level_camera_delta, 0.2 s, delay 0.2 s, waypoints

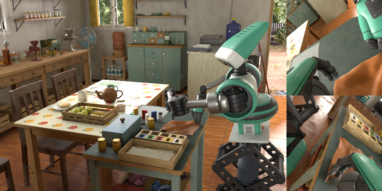R 362 772 1887, 0 100 0, -50 0 -87, 1, tips 16 50 123, 24 66 125, 5 66 125, -10 43 56, -22 42 51. L 189 729 1897, 1 100 0, -19 0 -98, 44, tips 15 -18 124, 24 -76 125, 6 -76 126, -10 -40 67, -22 -39 60. Base. Camera 1594, -1 29 96, 100 2 0

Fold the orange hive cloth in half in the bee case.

R501503501500498500516t499481501i499496500m501496500r500498508l500498507 L500500500500500500499t500500500i500501500m500500499r500500500l500500500 B500499500
